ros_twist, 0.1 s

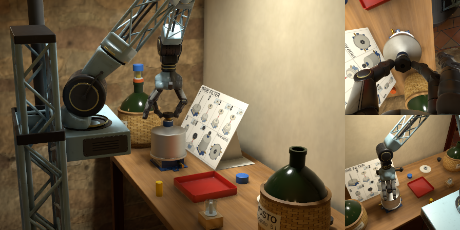R 449 314 226, -1 2 -100, -95 30 1, 41, tips 0 -33 175, 30 96 176, 0 31 178, -30 95 177. Camera -205 -1573 774, 32 91 -27, 94 -34 0

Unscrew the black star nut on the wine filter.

twist: {linear: {x: 0.004, y: -0.001, z: 0.001}, angular: {x: 0.00, y: -0.05, z: 1.83}}
gripper: {position: 0.026}
thumb: {thumb_x: 0.000, thumb_y: 0.000, thumb_z: 0.000}
index: {index_x: 0.000, index_y: 0.000, index_z: 0.000}
middle: {middle_x: 0.000, middle_y: 0.000, middle_z: 0.000}
ring: {ring_x: 0.000, ring_y: 0.000, ring_z: 0.000}
